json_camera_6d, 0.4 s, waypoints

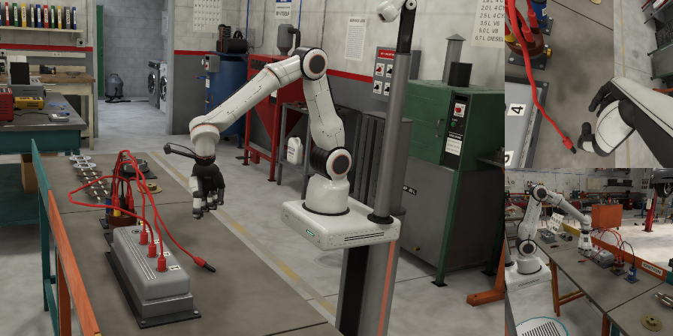R -174 165 1677, -3 98 -17, 1 17 99, 17, tips 24 40 155, 24 93 157, 9 62 105, -14 57 94, -30 56 85. Base. Camera 1622, 6 -96 -26
{"arm": {"position": [-0.174, 0.165, 1.677], "rotation": [-0.999, -0.031, 0.020, 0.015, 0.171, 0.985], "gripper": 0.017, "thumb": [0.024, 0.040, 0.155], "index": [0.024, 0.093, 0.157], "middle": [0.009, 0.062, 0.105], "ring": [-0.014, 0.057, 0.094], "little": [-0.030, 0.056, 0.085]}, "base": [0.000, 0.000, 0.000]}

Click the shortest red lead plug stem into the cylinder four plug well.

{"arm": {"position": [-0.145, 0.203, 1.640], "rotation": [-0.961, 0.164, 0.221, 0.251, 0.188, 0.949], "gripper": 0.017, "thumb": [0.025, 0.039, 0.155], "index": [0.024, 0.093, 0.157], "middle": [0.009, 0.062, 0.104], "ring": [-0.014, 0.057, 0.093], "little": [-0.030, 0.056, 0.085]}, "base": [0.000, 0.000, 0.000]}
